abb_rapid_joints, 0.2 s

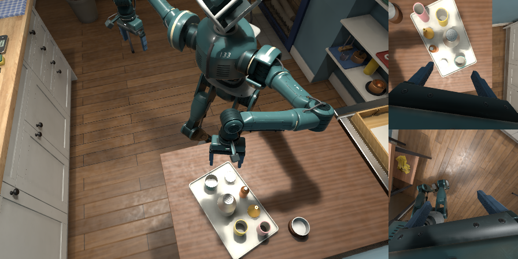R joints 15 119 21 122 -45 102 -141, 261 -324 1186, 0 0 -100, 0 -100 0, 110. L joints 114 58 -97 105 -88 96 -104, 473 302 1083, 20 12 -97, 51 -86 0, 90. Torso joints 386. Base. Camera 825 452 1918, -41 -33 -85, -60 80 -3
T_ROB_R: MoveAbsJ [15.1,119.2,21.1,122.5,-45.1,102.0,-140.9], vmax, fine, tool0;
T_ROB_R: g_MoveTo 110.0;
T_ROB_L: MoveAbsJ [113.8,57.8,-97.3,104.7,-87.6,96.4,-103.9], vmax, fine, tool0;
T_ROB_L: g_MoveTo 90.4;
Set_torso [385.5];
Set_base [0.0,0.0,0.0];

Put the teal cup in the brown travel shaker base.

T_ROB_L: MoveAbsJ [107.8,56.7,-98.7,104.9,-90.8,90.4,-105.9], vmax, fine, tool0;
T_ROB_L: g_MoveTo 73.0;
Set_base [-0.1,0.0,0.0];
